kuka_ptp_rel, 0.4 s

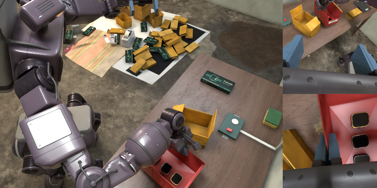R joints 44 67 -28 105 -137 92 87, 651 -432 130, 29 -36 -89, -78 -63 0, 3. L joints 66 47 -9 115 -73 75 -17, 573 92 450, 0 -92 -39, -100 -2 3, 94. Torso joints 177. Camera 418 -800 983, 10 62 -77, 99 -16 0

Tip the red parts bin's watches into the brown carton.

R: PTP_REL {A1 3.41, A2 1.72, A3 8.73, A4 0.46, A5 14.16, A6 1.91, A7 -1.92}
R: GRIP(0.0)
L: PTP_REL {A1 -0.03, A2 -0.01, A3 0.01, A4 -0.04, A5 0.01, A6 0.01, A7 -0.05}
